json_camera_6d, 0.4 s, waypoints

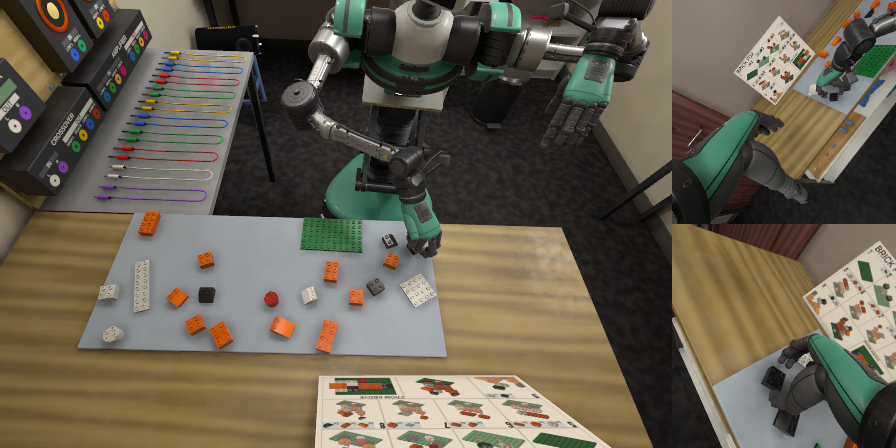R 207 43 795, -4 53 85, 50 74 -44, 44, tips 15 16 124, 24 76 125, 6 75 125, -10 40 66, -21 39 59. L 454 -210 672, -3 52 85, 37 -79 50, 96, tips 15 12 123, 21 -106 124, 4 -106 125, -13 -107 122, -28 -104 102. Base. Camera 739, 3 -53 -85
{"right": {"position": [0.207, 0.043, 0.795], "rotation": [0.866, -0.405, 0.293, 0.499, 0.744, -0.444], "gripper": 0.044, "thumb": [0.015, 0.016, 0.124], "index": [0.024, 0.076, 0.125], "middle": [0.006, 0.075, 0.125], "ring": [-0.010, 0.040, 0.066], "little": [-0.021, 0.039, 0.059]}, "left": {"position": [0.454, -0.210, 0.672], "rotation": [-0.929, -0.330, 0.170, 0.370, -0.785, 0.497], "gripper": 0.096, "thumb": [0.015, 0.012, 0.123], "index": [0.021, -0.106, 0.124], "middle": [0.004, -0.106, 0.125], "ring": [-0.013, -0.107, 0.122], "little": [-0.028, -0.104, 0.102]}, "base": [0.000, 0.000, 0.000]}

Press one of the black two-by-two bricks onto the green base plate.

{"right": {"position": [0.207, 0.052, 0.808], "rotation": [0.866, -0.406, 0.293, 0.499, 0.743, -0.446], "gripper": 0.043, "thumb": [0.015, 0.018, 0.124], "index": [0.024, 0.076, 0.125], "middle": [0.006, 0.075, 0.125], "ring": [-0.010, 0.040, 0.066], "little": [-0.020, 0.039, 0.060]}, "left": {"position": [0.454, -0.210, 0.672], "rotation": [-0.929, -0.330, 0.170, 0.370, -0.785, 0.497], "gripper": 0.096, "thumb": [0.015, 0.012, 0.123], "index": [0.021, -0.106, 0.124], "middle": [0.004, -0.106, 0.125], "ring": [-0.013, -0.107, 0.122], "little": [-0.028, -0.104, 0.102]}, "base": [0.000, 0.000, 0.000]}
